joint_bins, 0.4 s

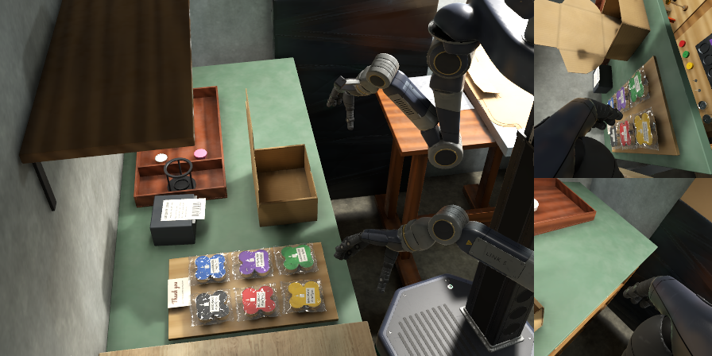R joints 42 -2 -14 139 -28 -106 45, 278 -399 163, 17 0 -99, 7 -100 1, 96, tips 15 -12 123, 21 106 124, 4 106 125, -13 107 122, -28 104 102. L joints 67 58 -103 121 34 -50 -22, 455 121 145, 58 18 -80, -29 96 0, 96, tips 15 12 123, 21 -106 124, 4 -106 125, -13 -107 122, -28 -104 102. Torso joints 608. Base. Camera 892 881 1250, -21 -70 -69, -94 33 -4

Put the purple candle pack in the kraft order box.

128 128 128 128 129 128 128 255 128 128 128 128 128 128 128 128 128 128 128 128 128 128 128 128 128 128 128 128 128 128 255 128 128 128 128 128 128 128 128 128 128 128 128 128 128 128 128 158 179 84
